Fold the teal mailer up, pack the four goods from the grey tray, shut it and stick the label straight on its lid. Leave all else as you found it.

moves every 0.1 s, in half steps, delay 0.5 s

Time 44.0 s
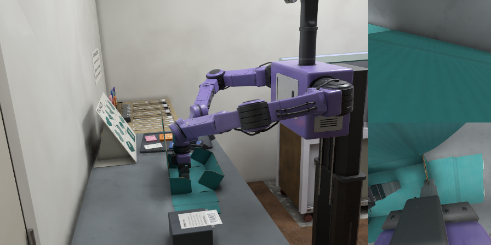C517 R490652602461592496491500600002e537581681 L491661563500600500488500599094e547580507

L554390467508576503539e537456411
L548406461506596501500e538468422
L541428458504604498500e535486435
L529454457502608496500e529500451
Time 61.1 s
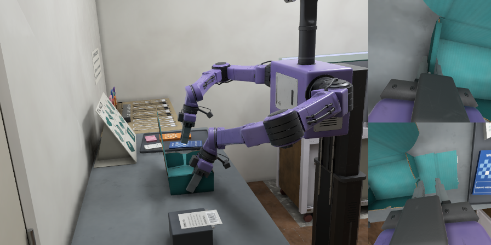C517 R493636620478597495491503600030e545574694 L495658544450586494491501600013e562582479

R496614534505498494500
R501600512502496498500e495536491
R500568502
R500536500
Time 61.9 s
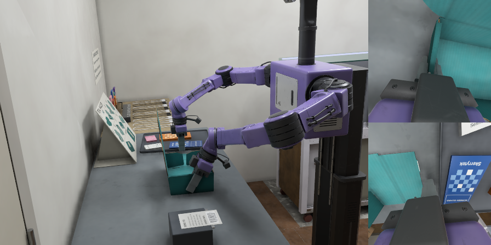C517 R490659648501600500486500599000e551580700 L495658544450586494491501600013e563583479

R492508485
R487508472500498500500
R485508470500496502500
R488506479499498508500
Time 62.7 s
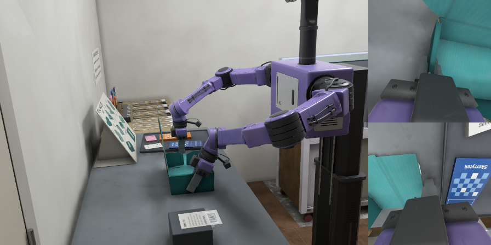C517 R490661647500600501484499599000e550582699 L496658544449586494491501600013e563583479

R499496490481516532500
R499490488468524513500
R500472484452518497500
R502450478439506489500e551494532
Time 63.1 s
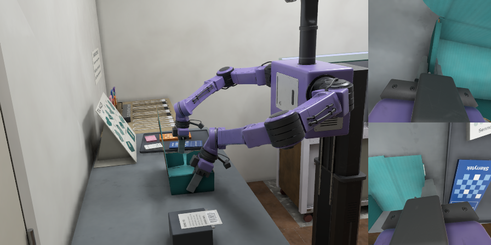C517 R489661645486599499483499599000e552581701 L496658544449586494491501600013e563583479

R504430464427500488500
R503422452421498488500
R503422438421496490500
R500432426430494493500
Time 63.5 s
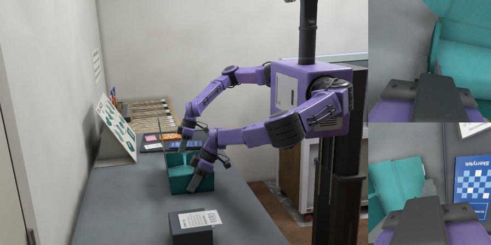C517 R489660645468594489493509599000e560581707 L496658544449586494491501600013e563583479

R501454412450496499500
R502476402474498503500
R507490400503502506500e464508480
R507494410525504511500e453498473
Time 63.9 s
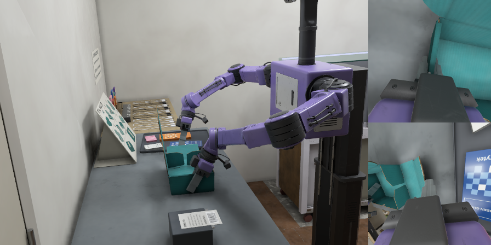C517 R490648639475584452496549587000e568580712 L496658544449586494491501600013e563583478

R505496438527504509500
R499496468
hold
hold
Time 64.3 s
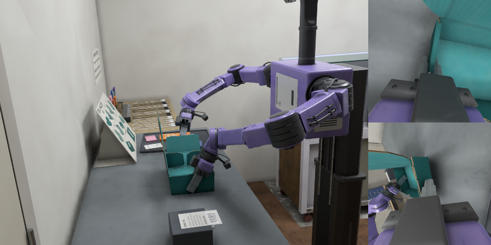C517 R490641625477568431494570571000e568581712 L496658544449586494491501600013e563583478

hold
R495496489515482514518
R490492479530466525540
R487498472533472532540
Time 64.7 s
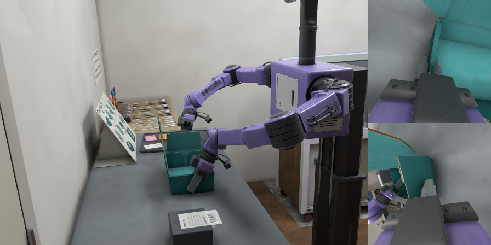C517 R491640615472576441493560580000e562580708 L496658544449586494491501600013e563583479

R487504474525488529540
R488514479516500524540
R490516477508502521508
R498518460504502517500
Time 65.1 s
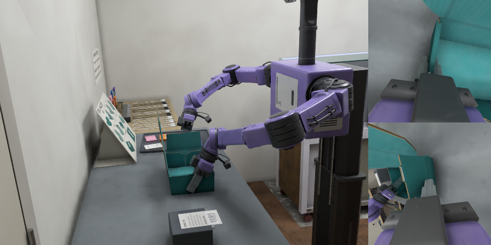C517 R491640614472577443486556582011e561580708 L496658544449586494491501600013e563583478

R506516444503504512483
R506512444507506509500e465516466
R503512456515510508492
R499518474525516507500
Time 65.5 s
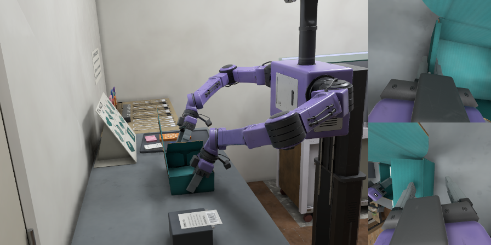C517 R489640611463580452471539587079e556579704 L496658544449586495491501600013e563583478

R499526490536522506494
R498534500540526504500
R493536505540526504493
R493540507534522504500
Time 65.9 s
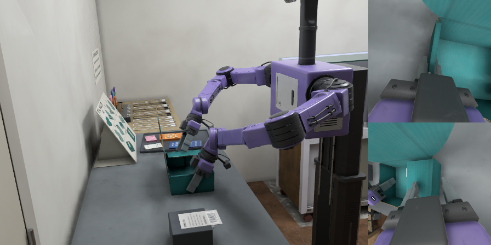C517 R490642602456578456470534589052e552581701 L496658544449586494491501600013e563583478

R491546507526516503500e471516451
R493552505516510500500e483520468
R495554508509506495496e492524479
R497540508
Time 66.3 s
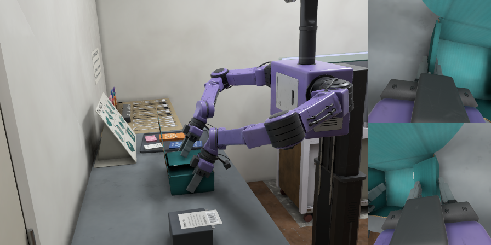C517 R490646600449583478481514597040e544582692 L496658544449586494491501600013e563583479

R499526508502502496464
R497508512
R496504516502500500500
R496500518
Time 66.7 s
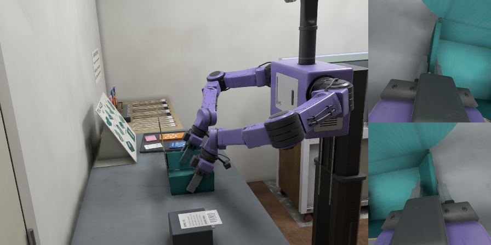C517 R489653601446584494490500599036e538584683 L496658544449586494491501600013e563583479

R496498516
hold
hold
hold
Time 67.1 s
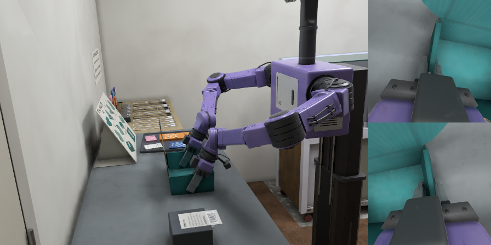C517 R489656602448585494491502600026e539586682 L496658544449586494491501600013e563583479

hold
R498510502500500498496
R498518502
R498526502
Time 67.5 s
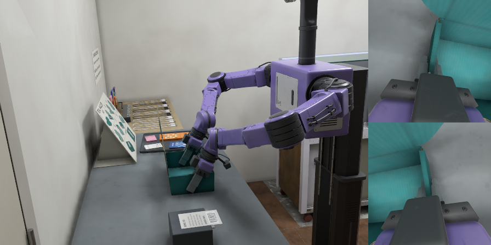C517 R489656604448585495491500600013e539585684 L496658544449586494491501600013e563583479

R498532502
R498532502
hold
R498526504502500500505
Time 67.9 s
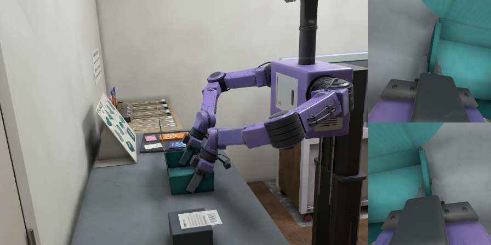C517 R489656604448585495490500600013e539585684 L496658544449586494491501600013e563583479

R496524504502500502510
R495524508510506503508
R493524513519512506505
R492524515525516507500
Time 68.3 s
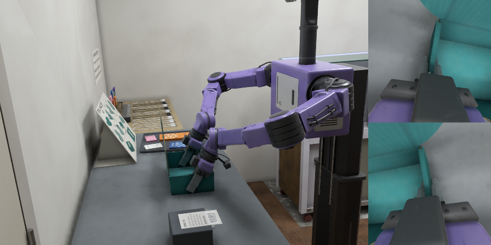C517 R489658604448586495491500600014e539585683 L496658544449586494491501600013e563583479

R493524513525516507500
R493524507517512506500e487518467
R494526503512508505500
hold
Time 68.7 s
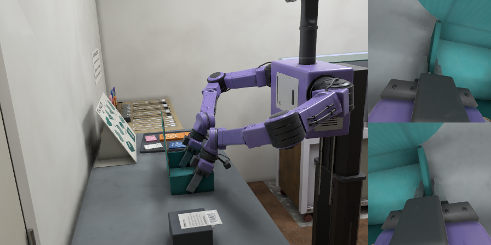C517 R489658604449586499492497600022e539585683 L496658544449586494491501600013e563583479

hold
hold
hold
hold
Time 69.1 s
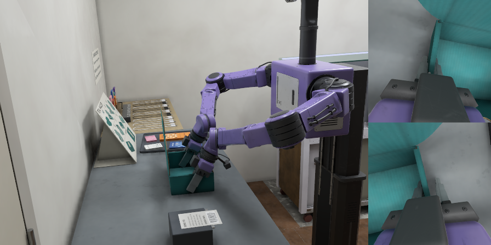C517 R489658606449585511498486599030e536585678 L496658544449586494491501600013e563583479

R494510495494498503500 L496504500
R495490491484492502500 L494500499500498502500
R503454490480492496500 L492500499
R513418495485494488500
R523392496490494483500e513452532
R526390505492494477540e515450532 L498500496
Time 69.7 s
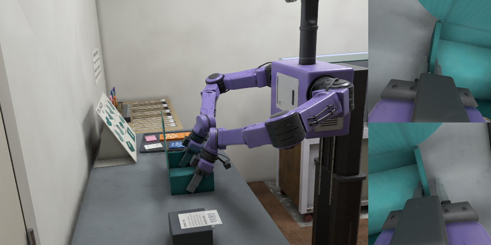C517 R489658606449585511498486599030e536586677 L496658544449586494491501600013e563583479

R521408545495498469540e527456547 L486500482498504502500
R514432594498502462540e543466565 L469500469498512500500
R504460631502504464533e560482579 L456500459498516500500
R494482650501502472500 L452500457500516500500
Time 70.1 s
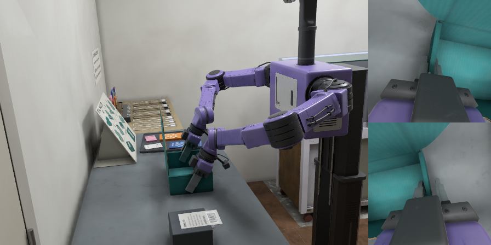C517 R490649605453588500493496600029e538582683 L495658544449586494490501599013e563583479

R488496656502502478500 L458500461500514502500
R483500659502502484500 L467500466500512502517
R481502657501502486500e569504555 L478500478
R481504659501502486500e564508545 L491492489
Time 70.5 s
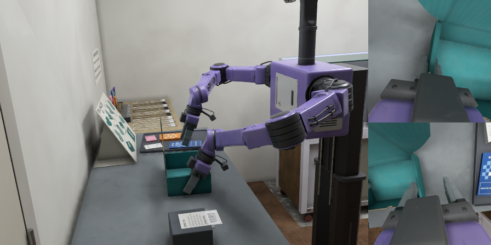C517 R493634615469595498492500600069e543574691 L492658541448586496494501600013e563582478

R481504659501502486500e555508536 L506454497
R481504657501502486500 L515408494498504500500
R481506657501502486500 L518382478496524500500e541450458
R482514653501502486500 L516386461494544499500e560460448
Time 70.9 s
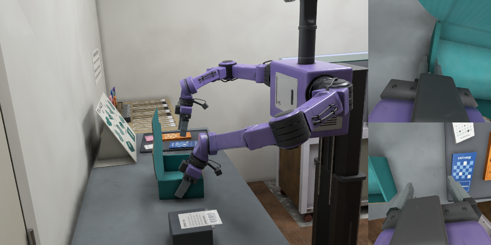C517 R491633641481598499493500600094e555573704 L485657534448586501503501600027e566581475

R480532649501502486500 L510410445492562499500
R480552637503502488500 L501434438492572499540
R480564615503502490500 L497452437492578499540
R483560589503502492500 L492456441492578499540e537502478
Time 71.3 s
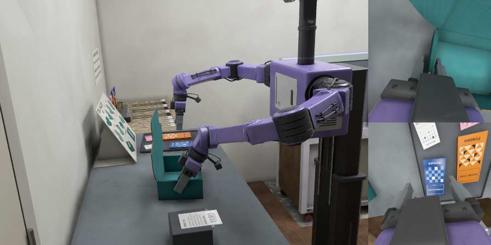C517 R487634669489599499493500600094e565574711 L486648533448585501505502600030e567578473

R488542555 L490456447492578501512
R494520523502500498500 L491456451490578501500
L489454455490580501500
L486452458490580499500
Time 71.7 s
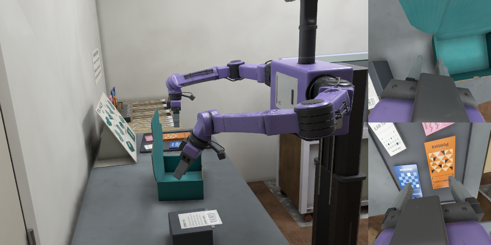C517 R484640694498600500494500600094e567574712 L488633524452586516541506591053e578572465

L484452462492578499500
R500502500 L485454466492576499500e452498531
L487458470492568501500
L491466475494556501500
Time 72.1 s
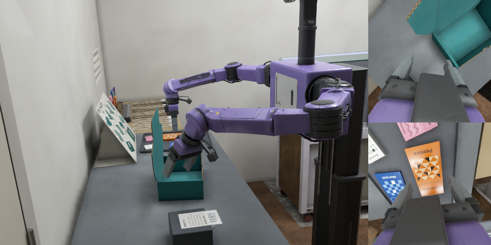C517 R482646704501600500495500600094e564577710 L486625514463587531577510562080e582572462

L494480483496534502500
L497490492
L500498498498504500500
hold
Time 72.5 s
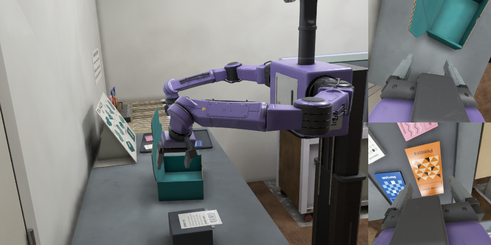C517 R482646703501600501495499600094e564577710 L483617508481589540597512520080e577571465

L500500500
hold
hold
hold
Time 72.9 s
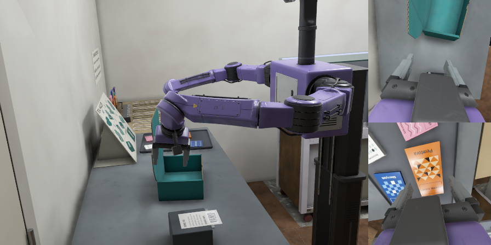C517 R482646703501600501495499600094e564577710 L482613505488590542599513500080e571570469

L502500500
hold
R502498498
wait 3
R500534496
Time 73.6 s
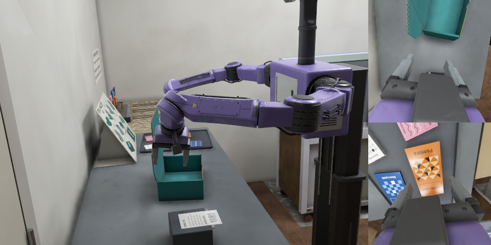C517 R482646703501600501495499600094e564577710 L482613505489590541599513500080e571570470

R501564492
R501578492
R500568496e487524491 L500500500
R500542500
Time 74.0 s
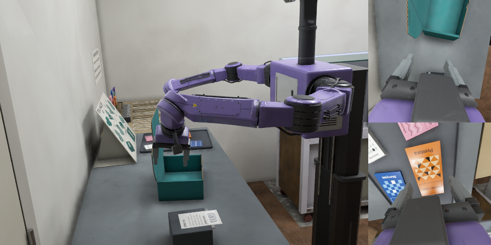C517 R482646703501600501495499600094e564576710 L482613505489590541599513500080e571570470

R502520500500500500460
R500504500500500500460
R500500500500500500460
R500500500500500500490
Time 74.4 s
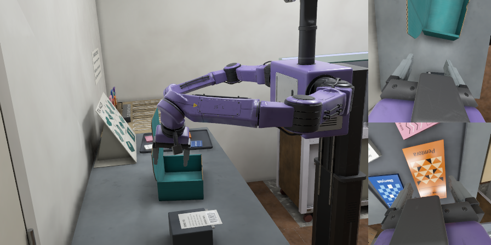C517 R482655702501600501495499600094e562578709 L482613505489590541599513500080e571570470

R500492500500500500490
R500450498500498500490
R503402494500494500500
R515374475498478500500
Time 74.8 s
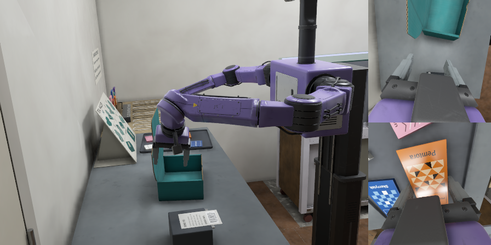C517 R482660702501600501495499600086e561581708 L483613505489590541599513500080e571569469

R529374455498458500500
R540402424498440498500
R545432398500432498500e521492510
R543462374500434498500e504500502
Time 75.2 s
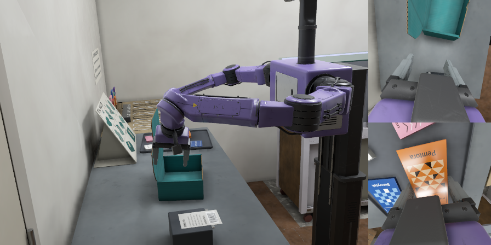C517 R482656702501600501494499600085e562580708 L482613505489590541599513500080e571569469

R539482361500440498500
R534492353498446498500
R532498351498448498500
R532500349498450498500
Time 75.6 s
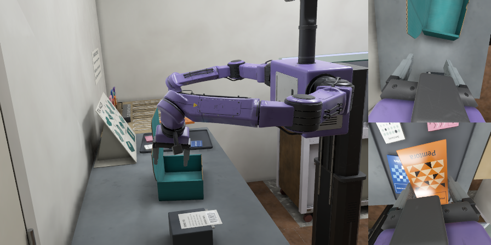C517 R487636693500600500469500595085e568574712 L483613505489590541599513500080e571569469

R532500351498450500500e443502464
R530500350498450500500e438504457
R530500350498452500500e433504447
R526500350498454500500e425502434
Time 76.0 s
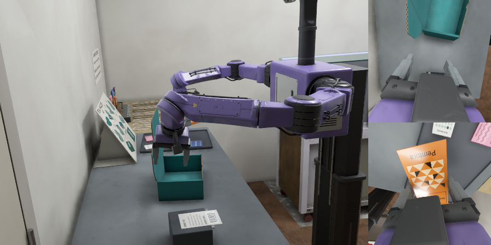C517 R493632670501600501438500578085e567574711 L483613505489590541599513500080e571570469

R520500351498456500500e424502424
R508502350498460500500e423506407
R494504351500464500500e421506391
R479504351500468500500e428508382
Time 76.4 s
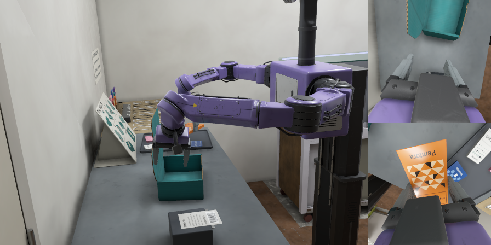C517 R499632644501600501417500556085e557574705 L483613505489590541599513500080e571570470

R471504352498472502500e435508370
R467504352498474502500e449510370
R465506354498474502500e459512359
R465508354498476502500e471512354
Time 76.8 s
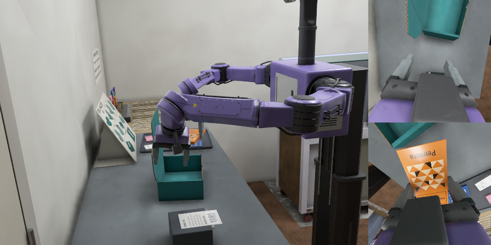C517 R502633617501600501405501533085e544574692 L483613505489590541599513500080e571570469

R465514358498480502500e485514354
R469520376498488502500e498520367
R472522401498494502500
R482516440
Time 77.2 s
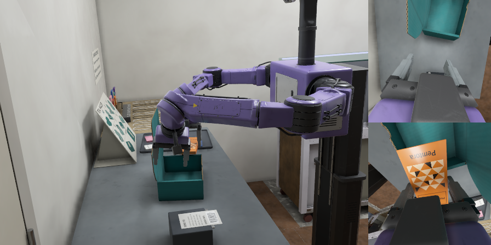C517 R497634592502600501401501515085e532575670 L482613505489590541599513500080e571570469

hold
R494502495
hold
hold
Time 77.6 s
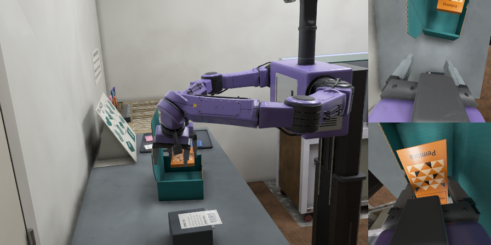C517 R491636568502600501400502504085e529578645 L482613505489590541599513500080e571570469

R498532502
R498562502
R500588502e507546495
R500590502e509548495
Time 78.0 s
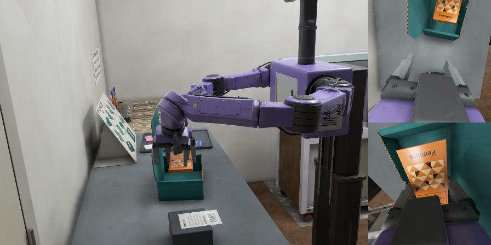C517 R490638562501600500400501504085e530579636 L483613505489590541599513500080e571570469

R500580502e509544493
R500564502500498502500
R500546502
R500532502
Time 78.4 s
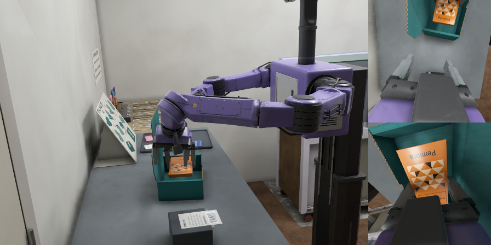C517 R490645563501600501400501504085e530581635 L483613505489590541599513500080e571570469

R500518500
R500510500500500500510
hold
R500496500
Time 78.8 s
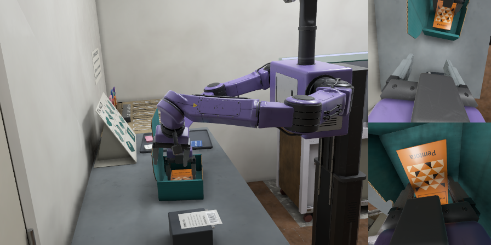C517 R489658563501600501400501504085e531589634 L482613505489590541599513500080e571570469

R498450500
R500398504500502498500e488454519
R501364526500510500500e483436546
R506368557500518500500e484434575
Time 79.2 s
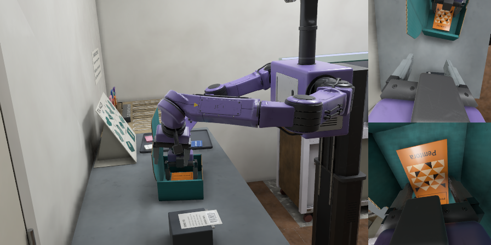C517 R490661563500600501400500503094e532590633 L483613505488590541599513500080e571570469

R510404598500530500500e489446607
R512442630500540498500e500460633
R514472652500548498500e513472646
R515484658500552498500e527476648
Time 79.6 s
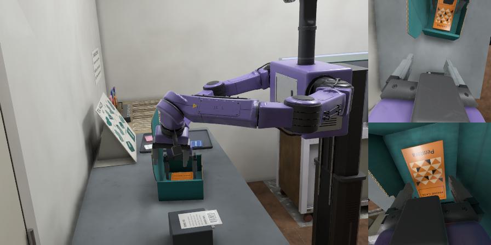C517 R489651563501600500400501504094e531587635 L482613505489590541599513500080e571570469

R517490661502554498500e539484641
R513490660502556498500e552486634
R507494662502562498500e559488623
R497498661500568498500e565492611
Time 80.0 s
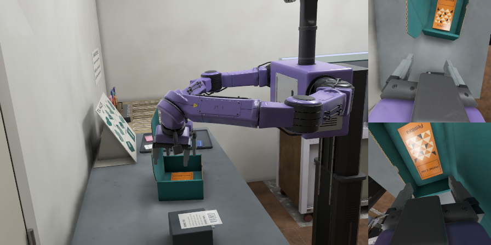C517 R491635580500600500402500522094e529577651 L483613505489590541599513500080e571570469

R489502662502576498500e566492595
R483504661502580498500e564494581
R481506659502584498500e567496573
R481514659500582498500e566502565
